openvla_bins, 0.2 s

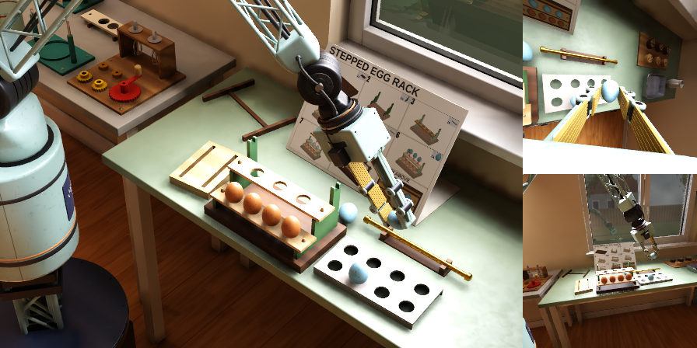R 276 83 1739, 49 79 37, 58 2 -81, 42. Base. Camera 1390, 1 -76 -65

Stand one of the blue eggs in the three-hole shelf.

116 120 135 117 118 130 58 128 128 128
